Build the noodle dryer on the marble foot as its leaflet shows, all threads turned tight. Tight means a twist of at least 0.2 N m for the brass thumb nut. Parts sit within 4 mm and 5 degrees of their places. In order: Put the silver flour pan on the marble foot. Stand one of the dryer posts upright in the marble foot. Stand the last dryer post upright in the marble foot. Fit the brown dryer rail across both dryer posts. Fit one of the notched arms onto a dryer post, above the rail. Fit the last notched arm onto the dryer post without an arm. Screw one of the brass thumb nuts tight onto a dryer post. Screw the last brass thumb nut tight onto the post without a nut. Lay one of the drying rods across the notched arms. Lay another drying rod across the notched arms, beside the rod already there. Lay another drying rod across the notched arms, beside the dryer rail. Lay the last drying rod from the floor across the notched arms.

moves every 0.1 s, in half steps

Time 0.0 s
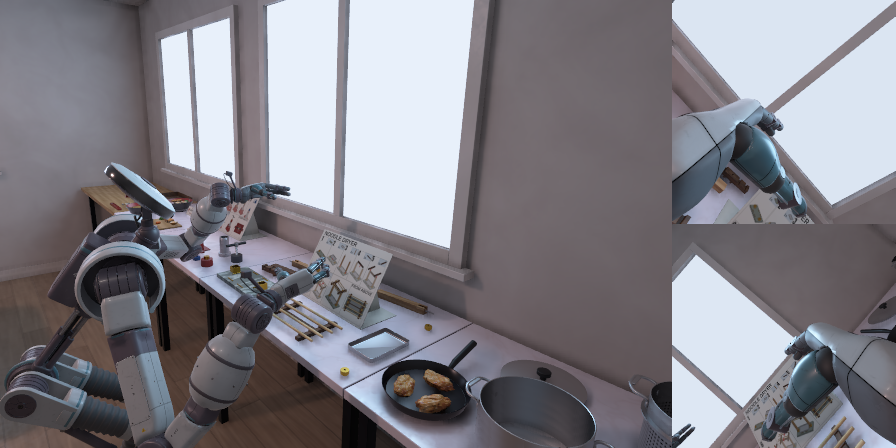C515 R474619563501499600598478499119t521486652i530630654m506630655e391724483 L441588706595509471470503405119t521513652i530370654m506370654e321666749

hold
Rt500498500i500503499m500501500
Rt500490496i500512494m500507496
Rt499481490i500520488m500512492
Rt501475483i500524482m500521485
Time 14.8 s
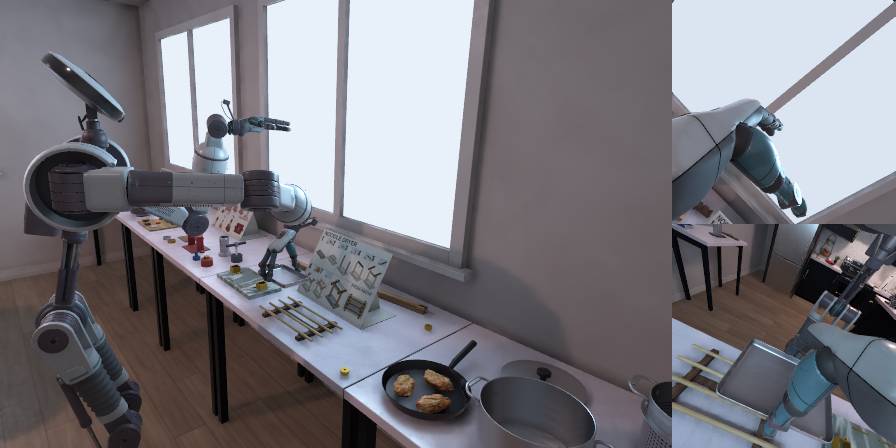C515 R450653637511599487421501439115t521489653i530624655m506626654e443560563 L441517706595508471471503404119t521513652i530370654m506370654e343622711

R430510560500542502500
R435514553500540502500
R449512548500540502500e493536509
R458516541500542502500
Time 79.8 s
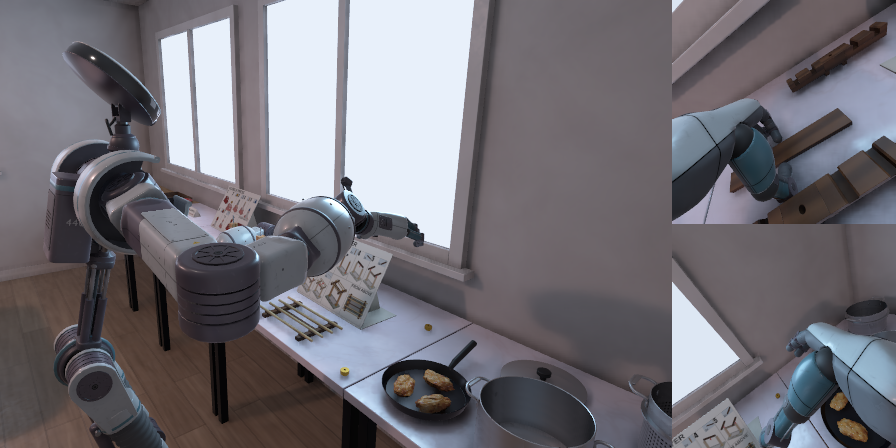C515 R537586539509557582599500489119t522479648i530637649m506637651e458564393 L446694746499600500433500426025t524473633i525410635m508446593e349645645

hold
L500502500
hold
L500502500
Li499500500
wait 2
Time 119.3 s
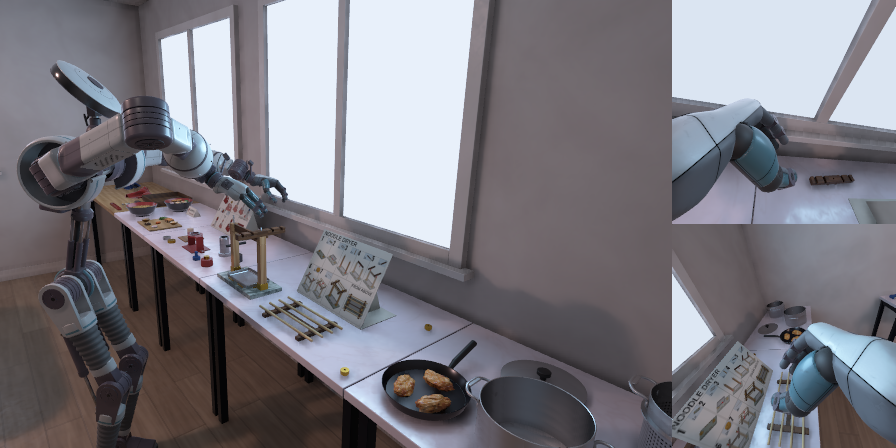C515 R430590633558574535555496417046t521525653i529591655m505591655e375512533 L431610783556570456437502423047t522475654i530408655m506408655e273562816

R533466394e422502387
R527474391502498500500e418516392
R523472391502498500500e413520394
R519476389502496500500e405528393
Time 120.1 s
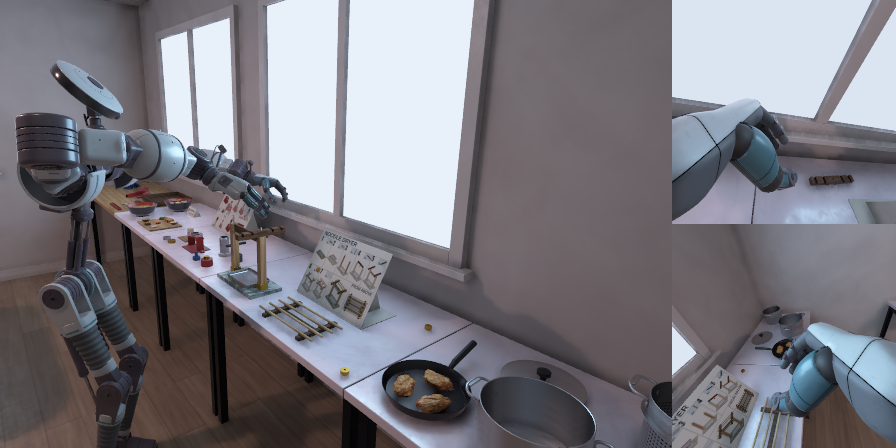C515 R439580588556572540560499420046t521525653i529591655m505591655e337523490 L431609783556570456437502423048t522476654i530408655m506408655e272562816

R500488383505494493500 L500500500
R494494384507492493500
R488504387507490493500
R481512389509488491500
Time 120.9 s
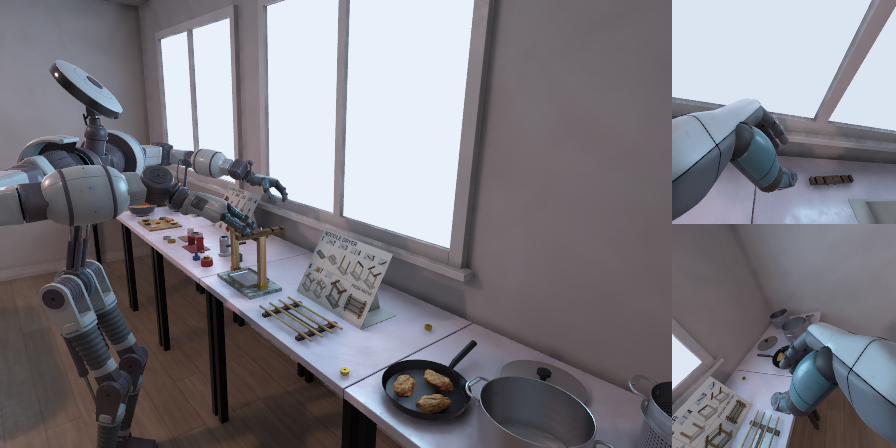C515 R432583547555561557572500431046t521525653i529591655m505591655e287559471 L431609783556570456437502423048t522476654i530408655m506408655e272561816

R485522471507492493500
R493512489
hold
hold
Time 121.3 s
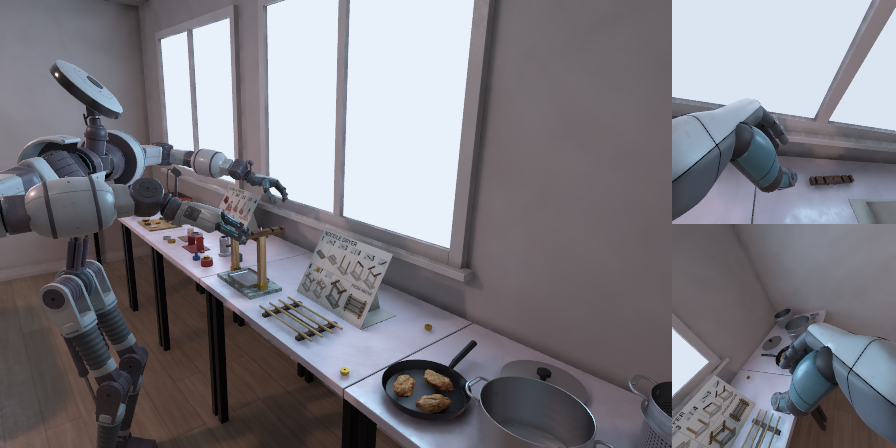C515 R430586543555557561575500433046t521525653i529591655m505591655e280564471 L431609783556570456437502423048t522476654i530408655m506408655e273561816

hold
L502498498500502498500
L502494498499506494500
L504490498501510488500
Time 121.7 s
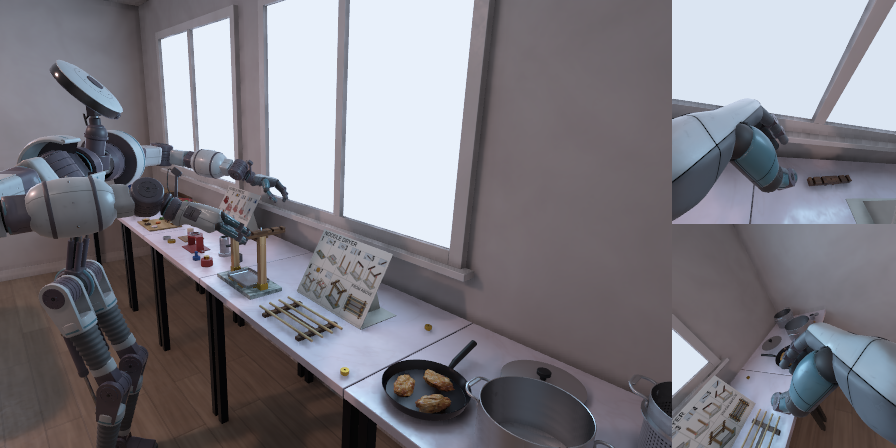C515 R430586543555557561575500433046t521525653i529591655m505591655e280563471 L431608783556569454435503424048t522476654i530408655m506408655e272562816

L506486495500514482500
L509482493501518474500
L513480491501522470500
L519486486501522472500
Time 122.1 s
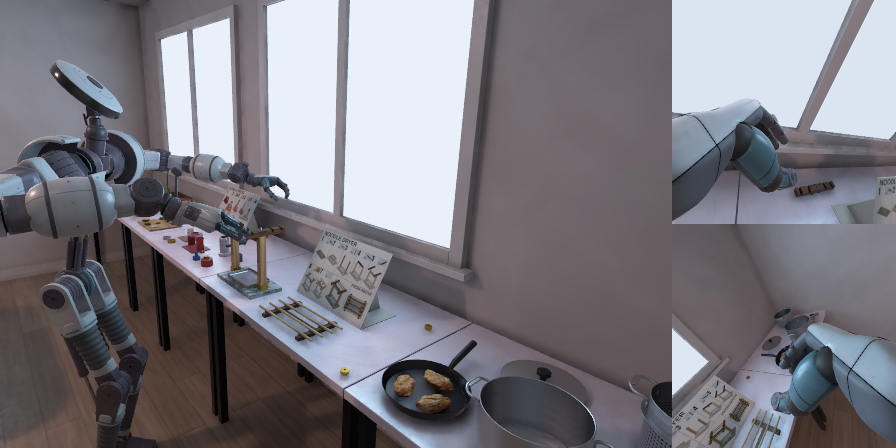C515 R430586543555557561575500433046t521525653i529591655m505591655e280563471 L434604781561559447427517434048t522476654i530408655m506408655e269569815

L526488483501522474500e514492503
L524498483502518480500e522500500
L521504486503512486500e520516498
R500494500 L521502486501508490500e518528496
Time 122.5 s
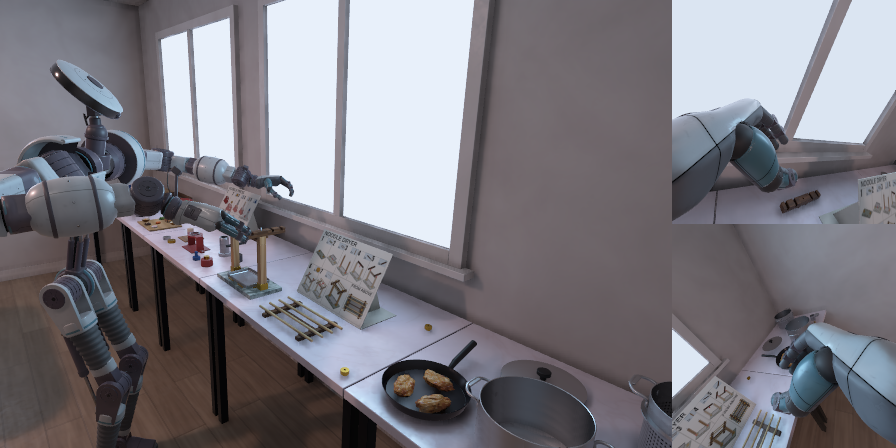C515 R430586543555557561574500433046t521525653i529591655m505591655e280563471 L438603777562552441423528443048t522476654i530408655m506408655e272569815

L517516488501508494500e520530496
L521504488501506492500e518528496
L519506488503506492500e518524496
L523514486503506494500e521532494
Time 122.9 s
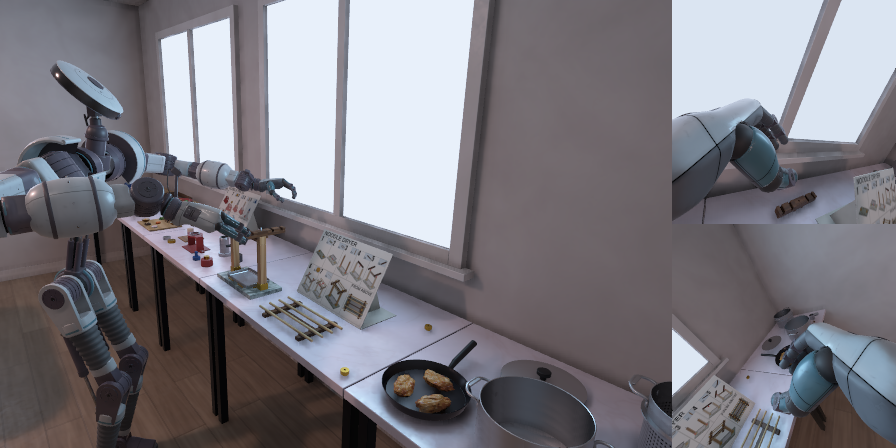C515 R430587543555557561574500433046t521525653i529591655m505591655e280564471 L442605774562550439422532447048t522476654i530408655m506408655e276574814

L530514483503508492500e531534493
L538520478503508494500e539536490
L540528476503508494500
L547526471505508493500
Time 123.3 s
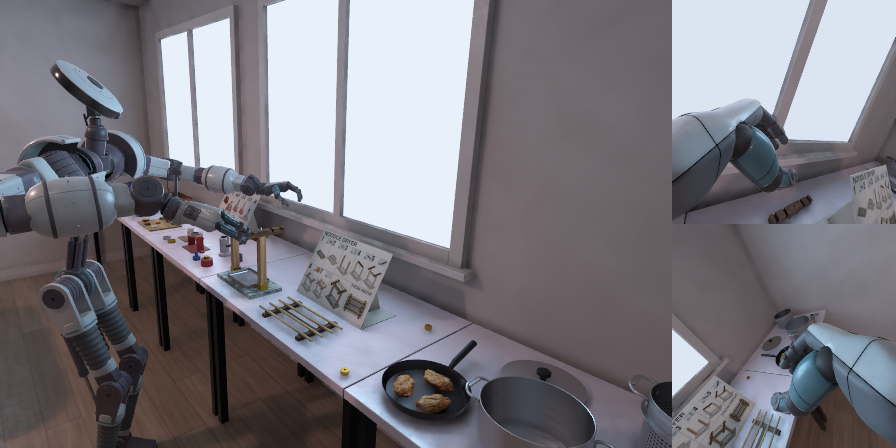C515 R430586543555557561574500433046t521525653i529591655m505591655e280564471 L450608770561548437421538452048t522476654i530408655m506408655e284581813

L557546466506506497500
L568554461506504499500
L572562458506502501500
L572570460509500505500
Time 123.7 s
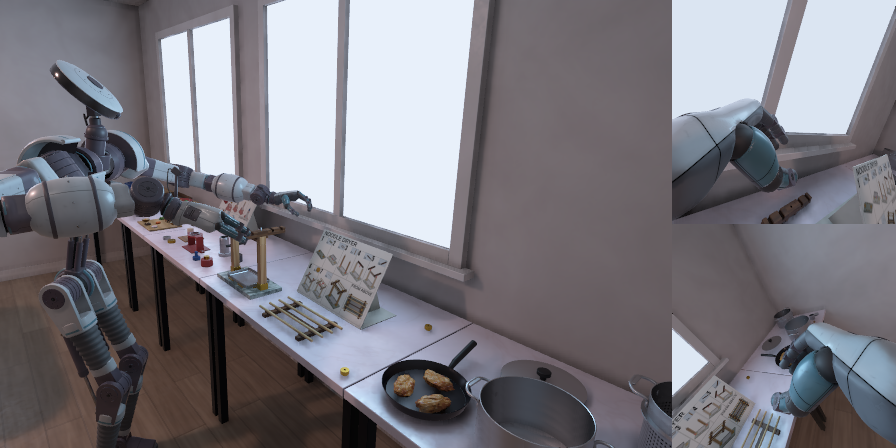C515 R430586543555557561574500433046t521525653i529591655m505591655e280564471 L463620761559551437419540457048t522476654i530408655m506408655e298589808

L570576461507498509500e572564460
L569576463507494513500e570572453
L567584463506490516500e565576447
L565580467506488517500e562572441
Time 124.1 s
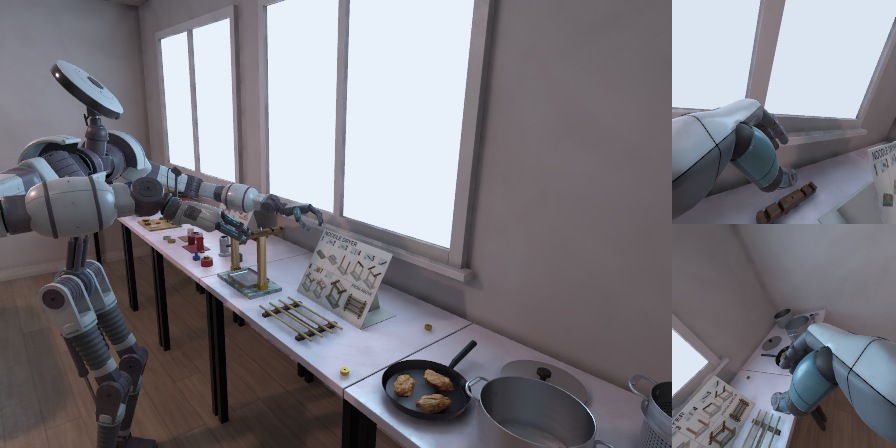C515 R430586543555557561574500433046t521525653i529591655m505591655e280564471 L477636754556559442417534455048t522476654i530408655m506408655e313601800

L561588470504486522500e562570437
L557586472505484526500
L550588475503480528500
L544582477503478528500
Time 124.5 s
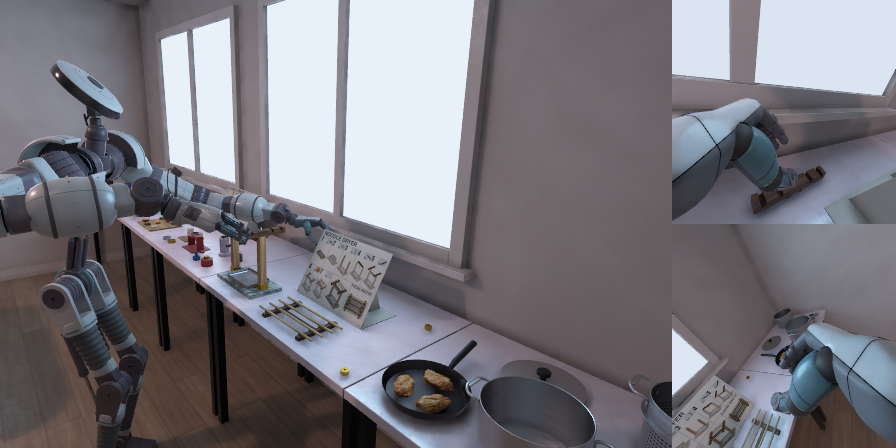C515 R430586543555557561574500433046t521525653i529591655m505591655e280564471 L489654748550569448418520447048t522476654i530408655m506408655e326612787

L536578480501476530500
L531570485501476530500e555526444
L523562490501478526500
L517550494500482522500
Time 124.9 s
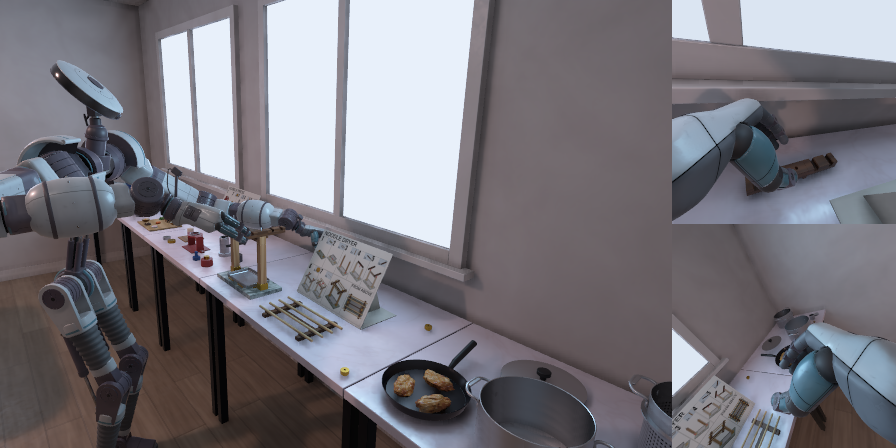C515 R430586543555557561574500433046t521525653i529591655m505591655e280564471 L494668745543578455424505436048t522476654i530408655m506408655e336619776

L512534495500488516500
L508518497501492510500
L502510502
hold
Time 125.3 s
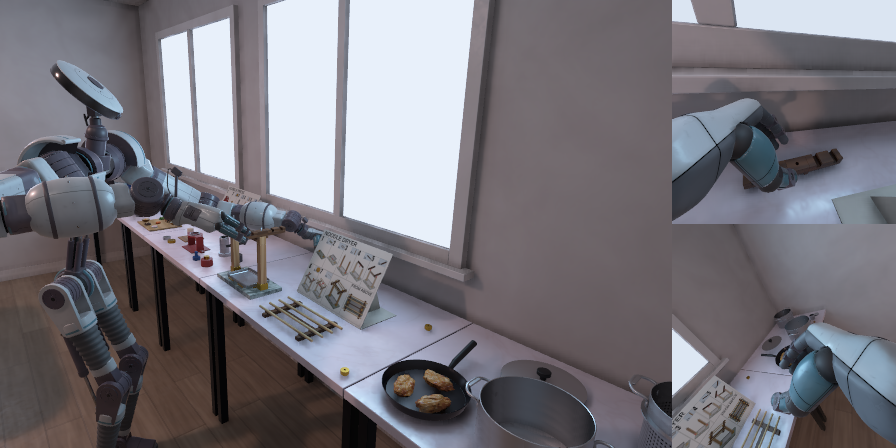C515 R430586543555557561574500433046t521525653i529591655m505591655e280564471 L496672744540581457427500432048t522476654i530408655m506408655e341620771

hold
L500500500
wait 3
L502508498500498500500
L506520497
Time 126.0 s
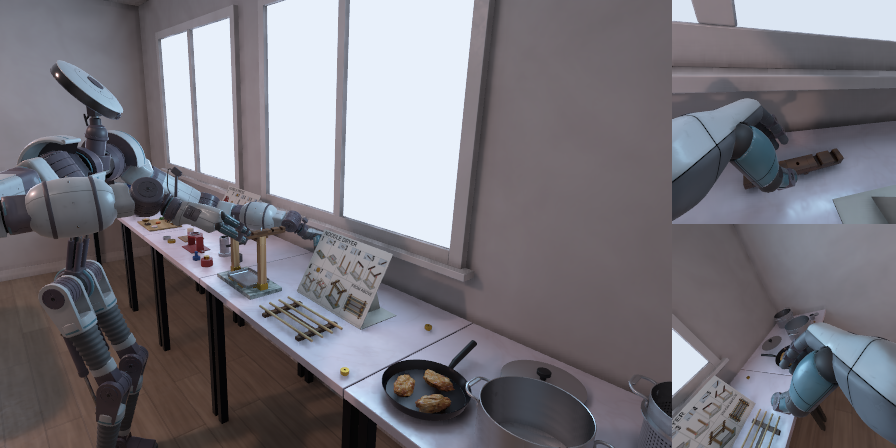C515 R430586543555557561574500433046t521525653i529591655m505591655e280564471 L496673744540581457427500432048t522476654i530408655m506408655e341620771

L508536495
L510544495
L511546489
L511538489
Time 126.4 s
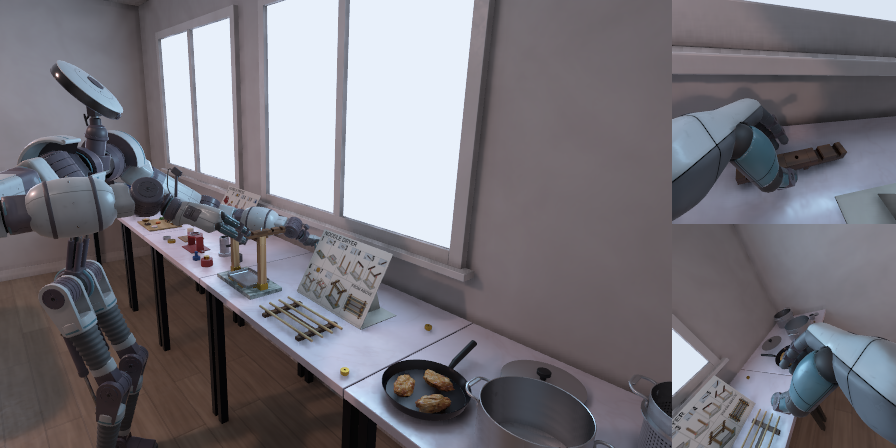C515 R430586543555557561574500433046t521525653i529591655m505591655e280564471 L498681743540581457427500432048t522476654i530408655m506408655e343623766

L509524491
L507514493
L504508498500498500500
hold
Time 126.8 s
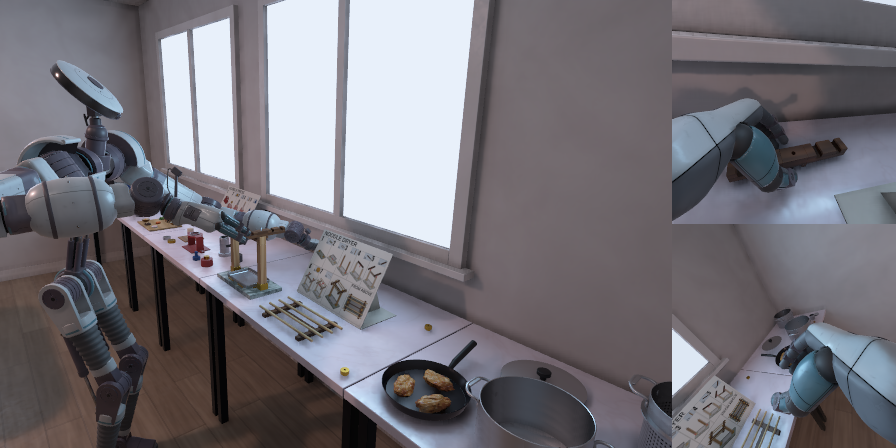C515 R430586543555557561574500433046t521525653i529591655m505591655e280564471 L499685741540581457427500431048t522476654i530408655m506408655e344624763

hold
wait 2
Lt500495500i500504500m500504500
Lt500492500i500508500m500507500
Lt500489500i500510500m500510500
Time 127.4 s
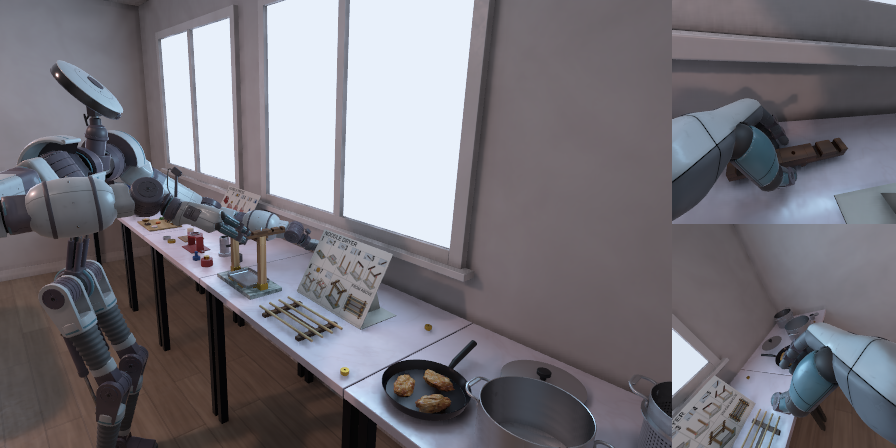C515 R430586543555557561574500433046t521525653i529591655m505591655e280564471 L499685741541581458428500431041t522472654i530411655m506411655e344624763

Lt500489500i500511500m500511500
Lt500497500i500505500m500504500
Lt500493498i500505499m500502499
Lt501482494i500511496m500504497
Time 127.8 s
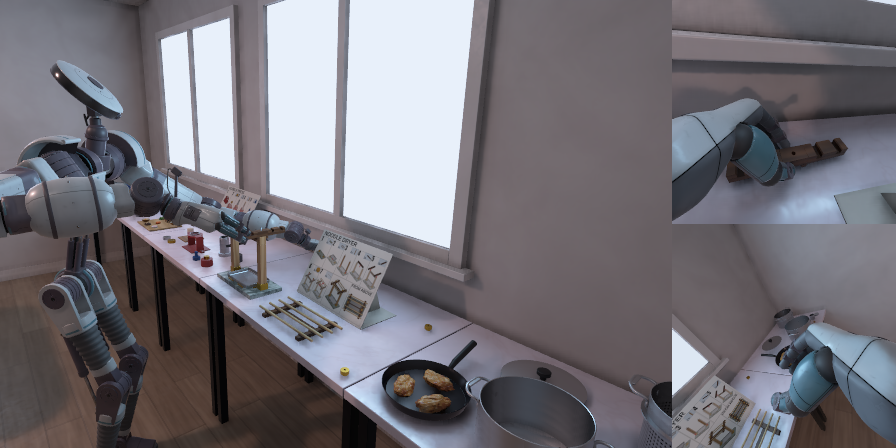C515 R430586543555557561574500433046t521525653i529591655m505591655e280564471 L499685741541581458428500431026t522465654i530419655m506419655e344624763

Lt503471489i500518493m500509496
L500498500t503471489i499519493
L500494500i499520494m501511497
L500484500t503472490
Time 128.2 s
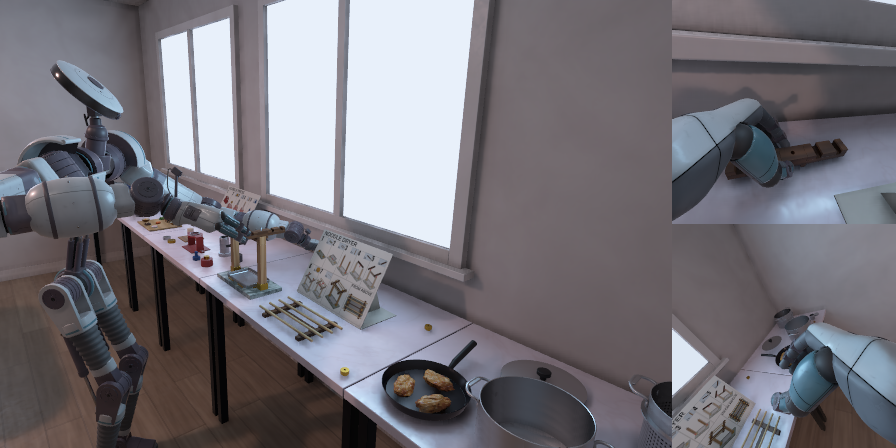C515 R430586543555557561574500433046t521525653i529591655m505591655e280564471 L499685741540581458428500431022t521462652i529420654m506419654e344624763

L500470500i500520493e499486514
L498452500498498500500
L496434502
L492422501496494502500
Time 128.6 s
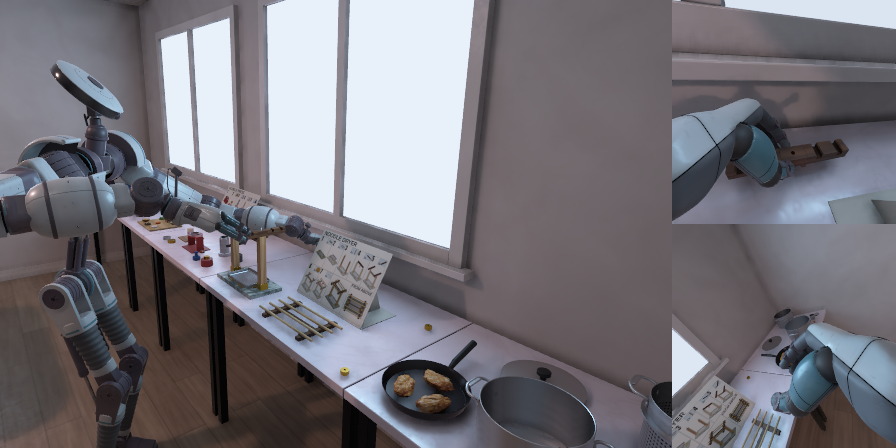C515 R430586543555557561575500433046t521525653i529591655m505591655e280564471 L499676742541581457428500430022t521462652i530420654m506419654e344622766

L488406501496490502500
L480398500494488503500e490472535
L474396499494488503500
L467396495494488505500
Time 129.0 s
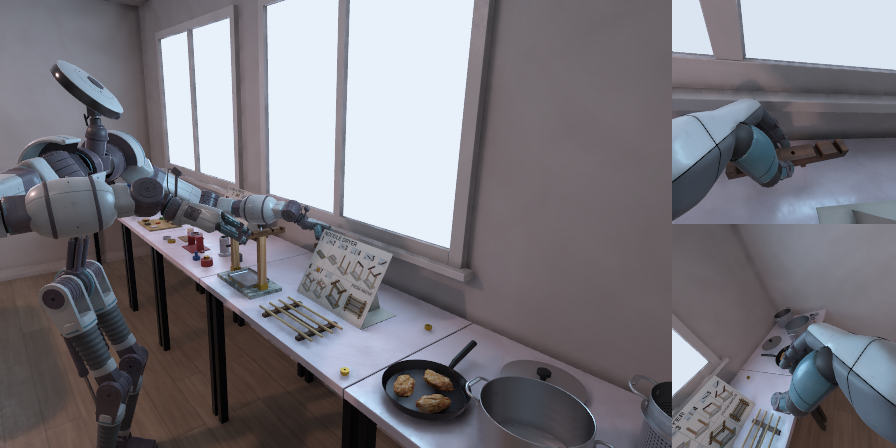C515 R430586543555557561575500433046t521525653i529591655m505591655e280564471 L495656742543580458434496425022t521462652i530420654m506419654e341617773

L463396492496488504500
L457398488498488502500e489472529
L452400483498488502500e489472529
L448402479498488502500e491474527
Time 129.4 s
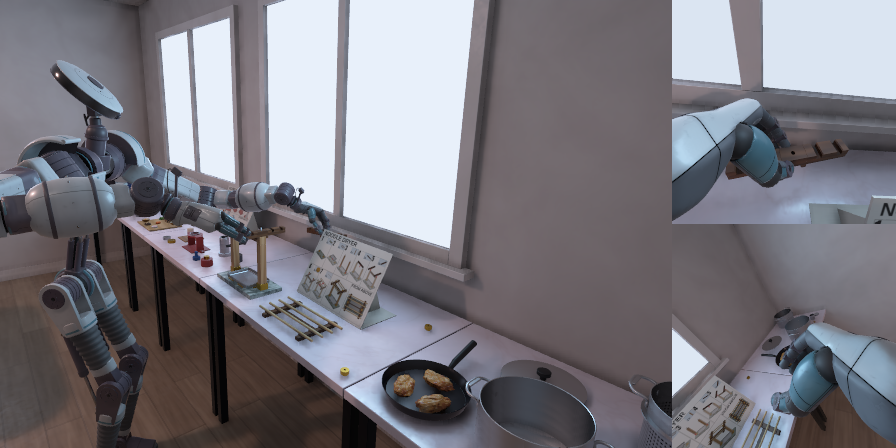C515 R430586543555557561575500433046t521525653i529591655m505591655e280564471 L487635740546580461442494419022t521462652i530420654m506419654e338612779

L445408475498490502500e494476521
L443408474500490502500e496476519
L441408470500490502500e500476516
L434418465502490502500e501480512
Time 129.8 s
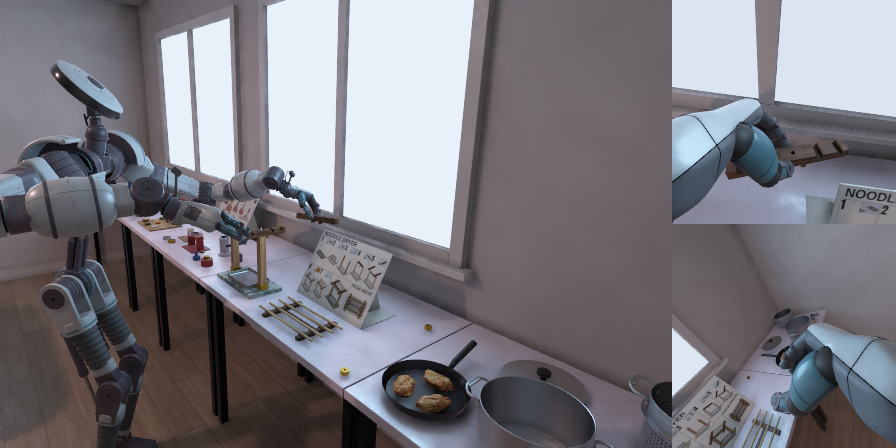C515 R430586543555557561575500433046t521525653i529591655m505591655e280564471 L475616735549580464448494415022t521462652i530420654m506419654e337608783

L431426459504488502500e503484508
L435436456506488499500t504472490m500511495e508486501
L441454458506490499500
L454470465506492499500
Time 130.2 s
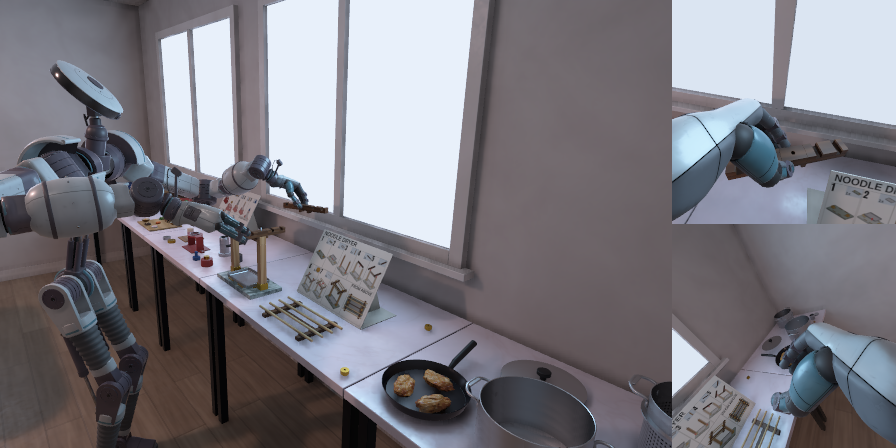C515 R430586543555557561575500433046t521525653i529591655m505591655e280564471 L462603727552580472456497410022t522462653i530420654m506420654e338605784

L467482473506494499500
L482494484504496500500
L493500491
hold
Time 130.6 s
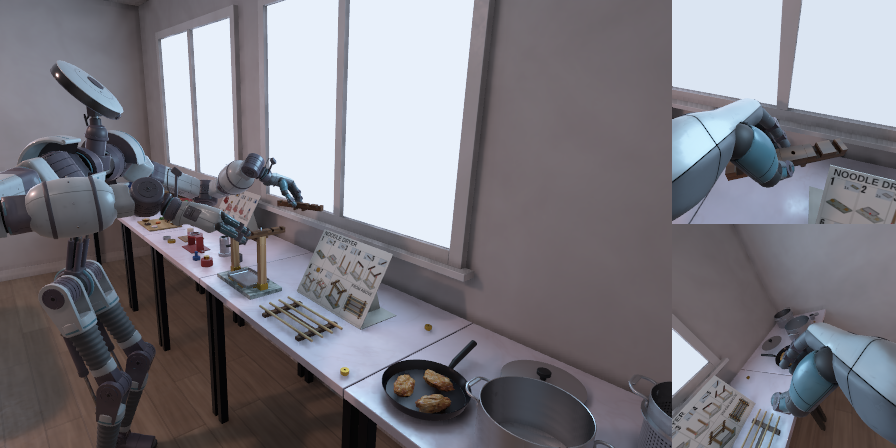C515 R430586543555557561574500433046t521525653i529591655m505591655e280564471 L457601723554581476459500409022t522462653i530420654m506420654e339606783

L500500500
hold
hold
B500498503
B501495506
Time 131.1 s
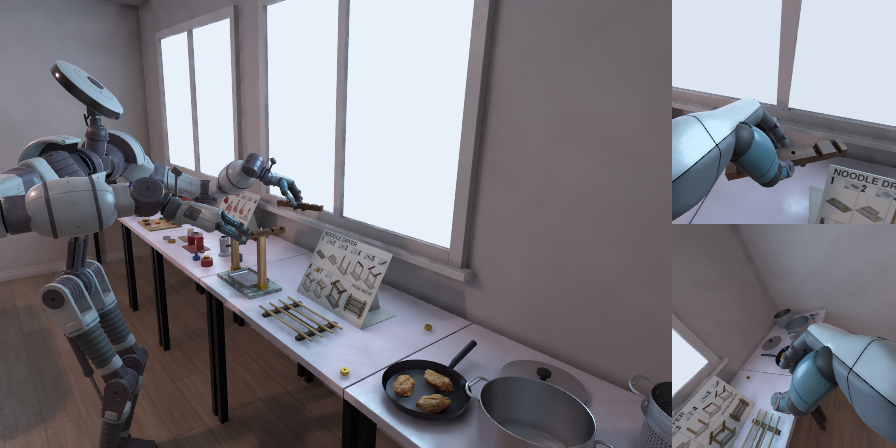C515 R430586543555557561575500433046t521525653i529591655m505591655e280564471 L457601724554581476459500409022t522462653i530420654m506420654e339606783

B501491510
B501488512
B502486516
B502483519
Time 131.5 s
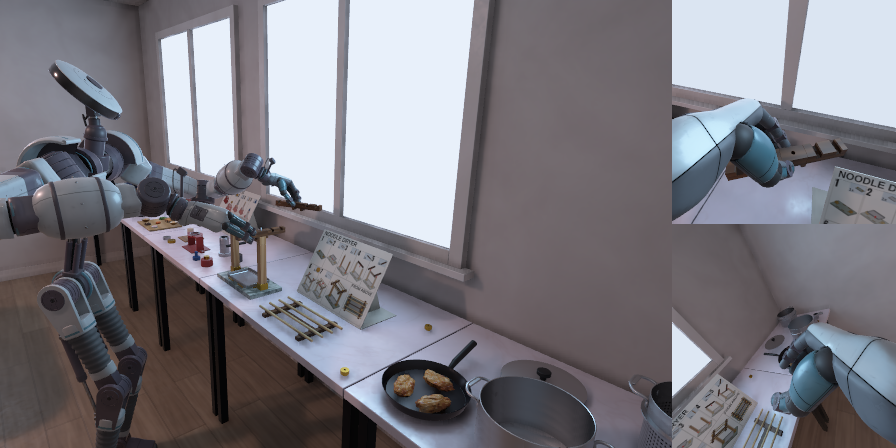C515 R434586544552557563577500436046t521525653i529591655m505591655e287564467 L455601726554581477462500408022t522462653i530420654m506420654e335606780

B503480522
B503477525
B503475528
B504473530
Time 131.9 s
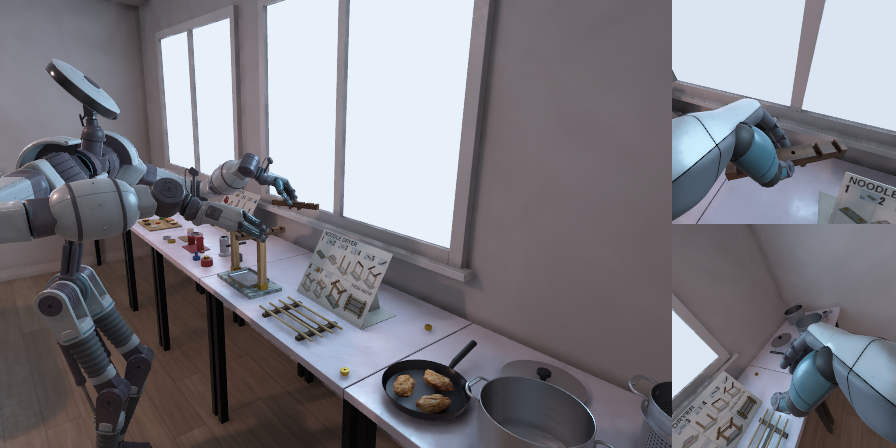C515 R443586547548557566581500441046t521525653i529591655m505591655e301564459 L450601730556581481468500405022t522462653i530420654m506420654e327606776

B504471532
B505469535
B505467538
B505465540
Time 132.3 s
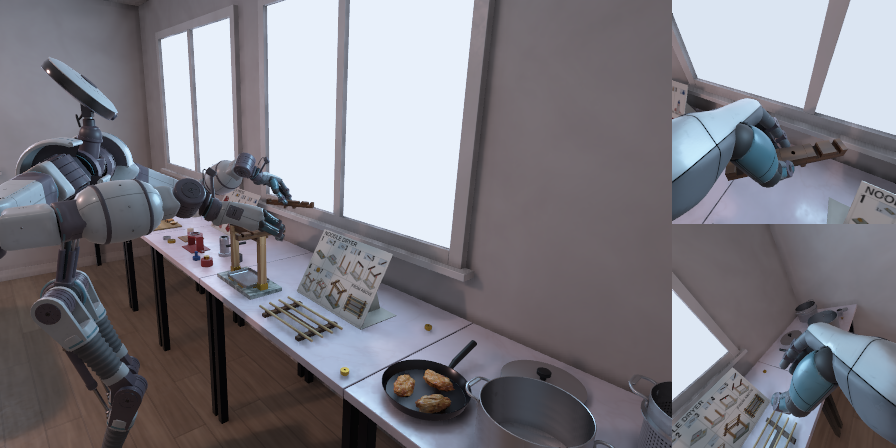C515 R454586552541557571586500450046t521525653i529591655m505591655e322564451 L444601734557581487478500402022t522462653i530420654m506420654e316606768

B505463541
B505462542
B506461544
B506460545
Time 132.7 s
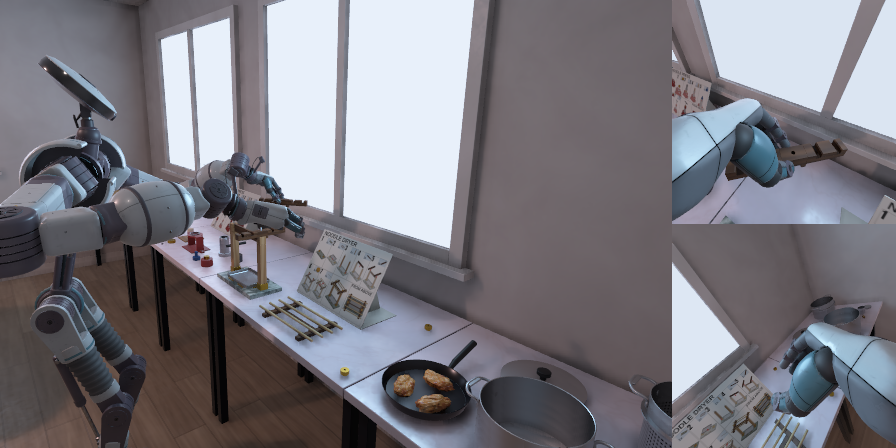C515 R467586559532557575592500460046t521525653i529591655m505591655e348564443 L435601739559581494490500401022t522462653i530420654m506420654e304606758

B507459546
B507458546
B507458547
B506458547
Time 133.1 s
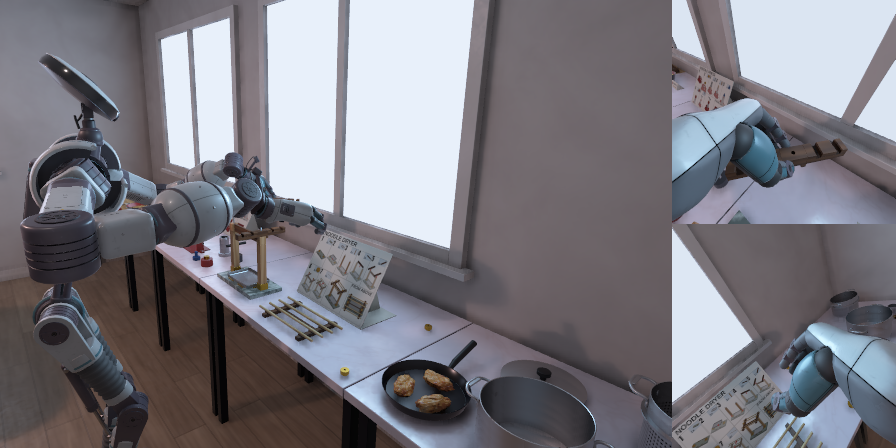C515 R480586570522557579596500473046t521525653i529591655m505591655e378564439 L425601743559581502503500400022t522462653i530420654m506420654e293606744

B506458548
B506458547
B506458547
B506459545
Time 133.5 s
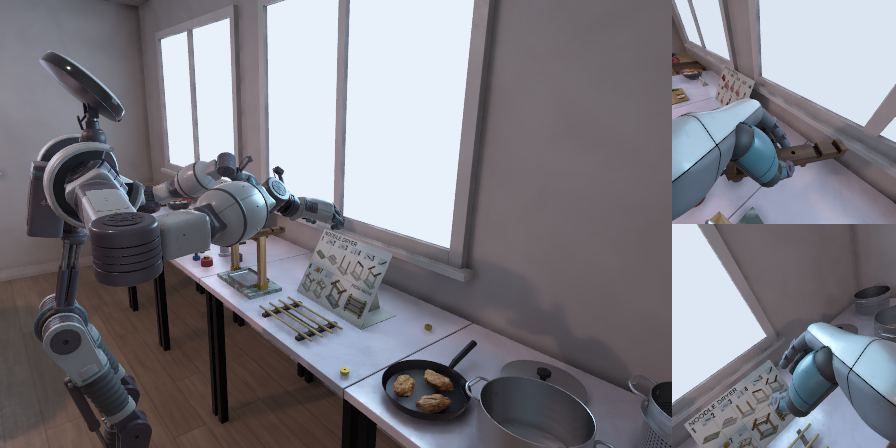C515 R491586580513557581599500484046t521525653i529591655m505591655e408564438 L415601746558581509515500401022t522462653i530420654m506420654e283606730

B506460545
Lt504472490m500510496 B506461543
B506462542
B506464541
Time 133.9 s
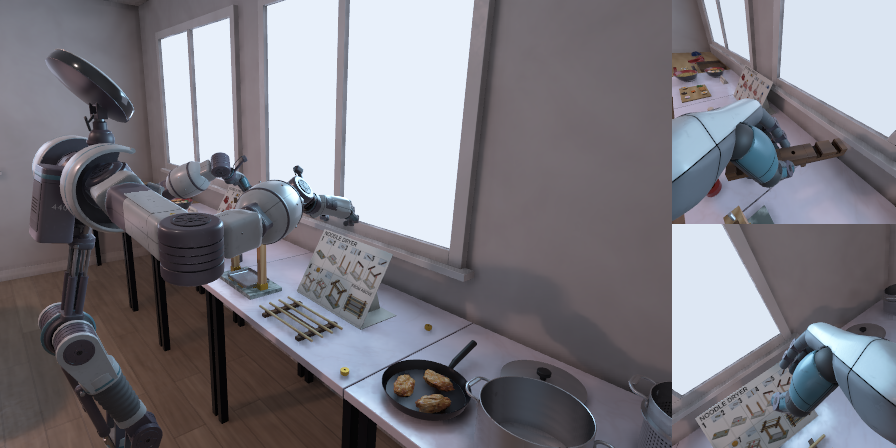C515 R502586594501557582600500499046t521525653i529591655m505591655e436564441 L404601747557581517528500404022t522462653i530420654m506420654e276606715

B505465539
B505467537
B504469534
B504472532
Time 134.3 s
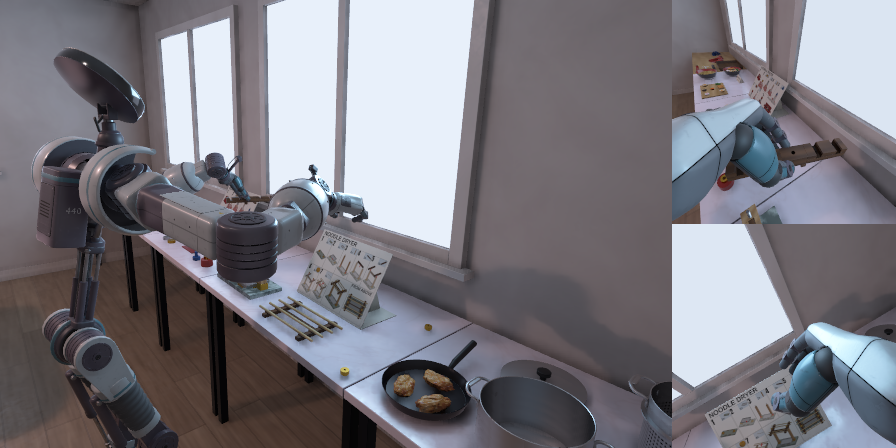C515 R509586605492557582600500509046t521525653i529591655m505591655e460564446 L395601748554581523539500408022t522462653i530420654m506420654e271606701

B503474530
B503476527
B503478524
B503481521
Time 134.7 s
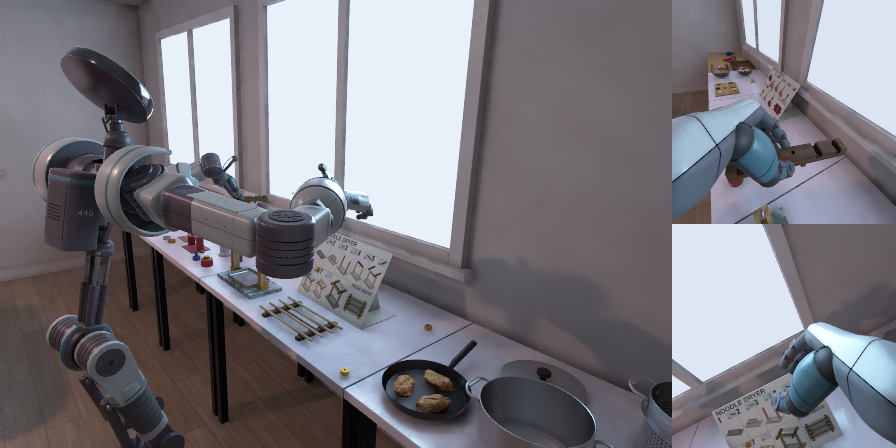C515 R513586614486557581599500517046t521525653i529591655m505591655e477564452 L388601747552581527546500411022t522462653i530420654m506420654e269606691

B502483519
B502486515
B501489512
B501493508
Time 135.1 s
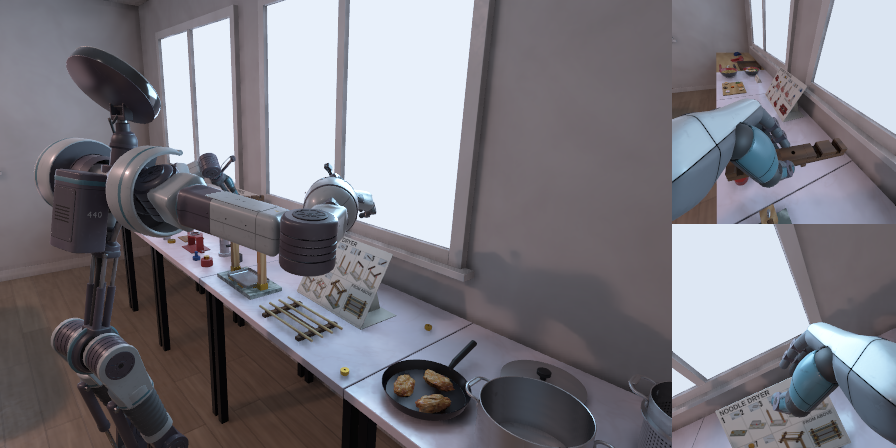C515 R516586619482557580598500522046t521525653i529591655m505591655e486564456 L385601747551581529550500413022t522462653i530420654m506420654e268606685

B500496505
hold
hold
hold
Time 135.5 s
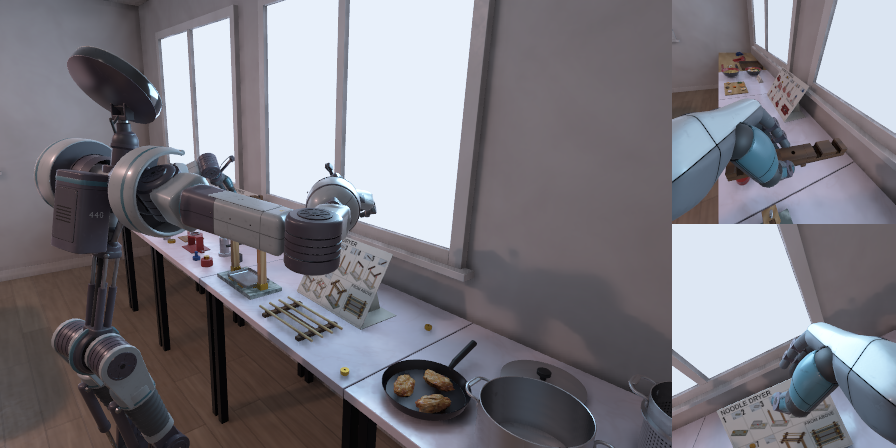C515 R516586620482557580597500522046t521525653i529591655m505591655e488564456 L384601746551581530550500414022t522462653i530420654m506420654e267606684

hold
hold
L502498498496498502500
L500496498492496505500
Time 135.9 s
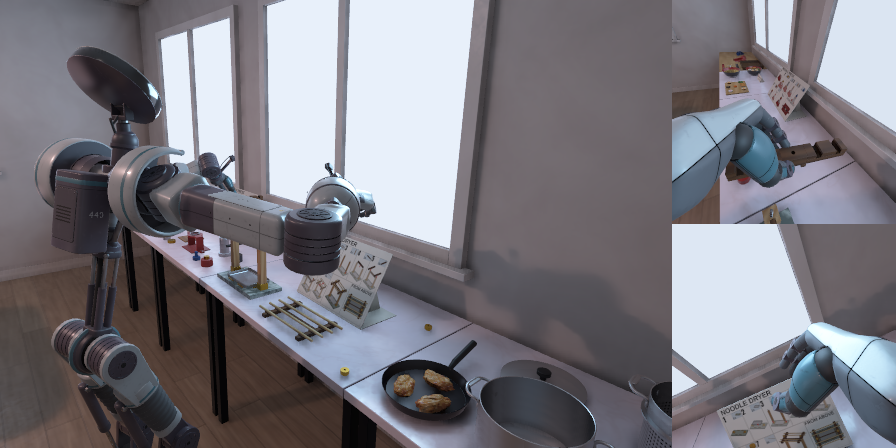C515 R516586620482557580597500522046t521525653i529591655m505591655e488564456 L384601746550581529551499414022t522462653i530420654m506420654e268605684

L500492496485494508500
L501488494479492510500
L503484486473488515500t502472491i500520493m501509497
L502484478472484517500e553460529
